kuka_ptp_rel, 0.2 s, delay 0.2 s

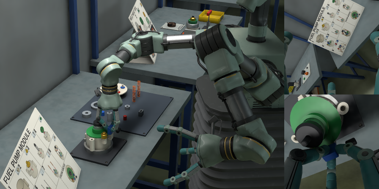R joints 83 18 -88 83 -127 103 30, 542 -44 106, -1 7 -100, -100 -4 1, 13, tips 0 -12 145, 13 8 145, -13 7 146. L joints 135 26 108 117 40 133 36, 387 481 331, 82 -43 -37, -56 -72 -41, 142, tips 0 82 147, 71 -41 147, -71 -41 147. Torso joints 382. Base. Camera 575 1543 1062, -9 -89 -46, -100 9 2

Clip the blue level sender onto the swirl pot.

R: PTP_REL {A1 -0.40, A2 -0.13, A3 -0.11, A4 -0.59, A5 -0.05, A6 -0.40, A7 -0.26}
R: GRIP(15.1)
R: SET_thumb({thumb_x 0.0, thumb_y 1.2, thumb_z -1.3})
R: SET_index({index_x 0.3, index_y -2.3, index_z -2.1})
R: SET_middle({middle_x -0.3, middle_y 0.8, middle_z 1.6})
L: PTP_REL {A1 -0.26, A2 -0.13, A3 0.12, A4 -0.15, A5 0.19, A6 0.09, A7 0.17}
